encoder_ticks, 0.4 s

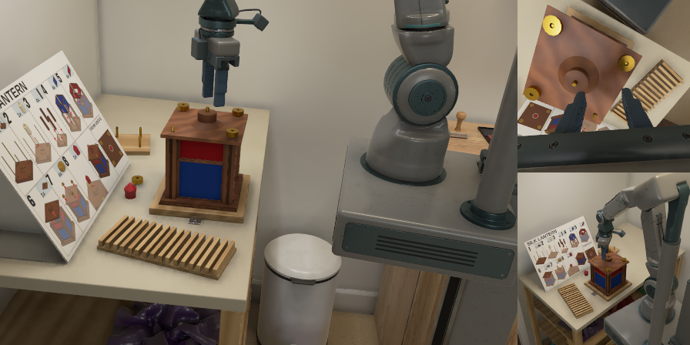R joints -11 10 -11 124 3 46 139, 443 7 251, 1 0 -100, -63 77 0, 45. Torso joints 550. Base. Camera 171 1045 619, 14 -89 -44, -98 -20 8
1926,2164,1927,3455,2079,2571,3629,45,550,0,0,2048

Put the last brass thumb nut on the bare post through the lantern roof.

1964,2368,1902,3223,2133,2609,3674,45,550,0,0,2048
